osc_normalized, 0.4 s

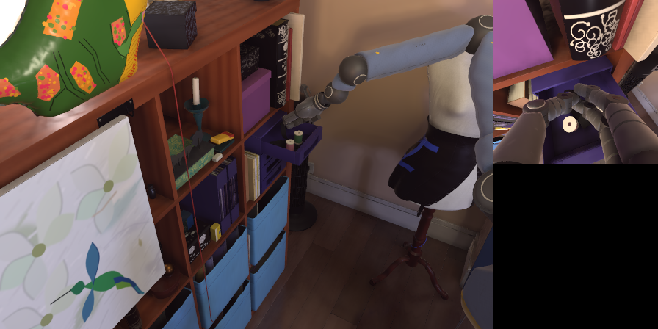R 433 -897 1074, 40 -59 -70, -89 -42 -16, 0, tips 0 -4 175, 15 6 178, -15 3 177. Camera 853 346 1889, -16 -77 -61, -97 22 -3

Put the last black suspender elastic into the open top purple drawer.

[0.000, -0.002, -0.107, 0.027, -0.010, -0.011, 0.98, 0.000, -0.207, 0.073, 0.000, 0.187, 0.052, 0.000, 0.167, 0.047]
